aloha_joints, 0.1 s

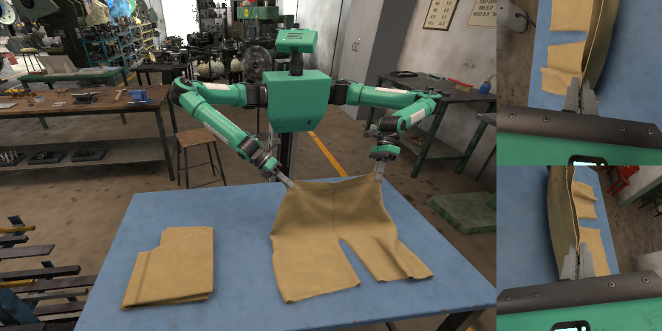R joints 116 51 -132 109 -50 8 94, 650 -162 1012, 48 69 -53, 74 0 67, 4. L joints 93 51 -91 110 -105 56 -33, 656 171 1021, 50 -36 -79, -85 0 -53, 4. Torso joints 614. Base. Camera 1360 -388 1564, -84 8 -54, 11 99 -1
[1.615, 0.897, -1.591, 1.913, -1.831, 0.969, -0.571, 0.03, 2.027, 0.888, -2.308, 1.903, -0.872, 0.146, 1.639, 0.03, 0.614, 0.000, 0.000, 0.000]

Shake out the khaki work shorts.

[1.512, 0.969, -1.667, 2.080, -2.036, 0.895, -0.411, 0.05, 2.036, 0.864, -2.524, 2.041, -0.959, -0.097, 1.664, 0.05, 0.615, 0.000, 0.000, 0.000]
